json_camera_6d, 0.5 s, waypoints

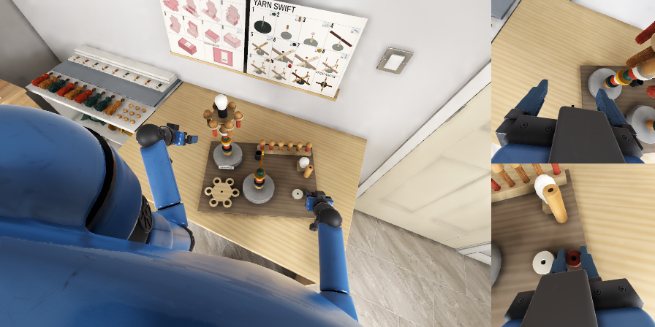R 290 134 911, 7 -22 97, 100 8 -5, 28. L -251 -108 848, 15 -12 98, 97 21 -13, 94. Base. Camera 874, 0 -53 -85
{"right": {"position": [0.290, 0.134, 0.911], "rotation": [0.069, -0.971, -0.228, 0.995, 0.083, -0.050], "gripper": 0.028}, "left": {"position": [-0.251, -0.108, 0.848], "rotation": [0.189, -0.971, -0.148, 0.970, 0.209, -0.128], "gripper": 0.094}, "base": [0.000, 0.000, 0.000]}

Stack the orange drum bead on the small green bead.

{"right": {"position": [0.276, 0.107, 0.873], "rotation": [0.051, -0.973, -0.226, 0.997, 0.061, -0.036], "gripper": 0.000}, "left": {"position": [-0.251, -0.108, 0.848], "rotation": [0.189, -0.971, -0.148, 0.970, 0.209, -0.128], "gripper": 0.094}, "base": [0.000, 0.000, 0.000]}
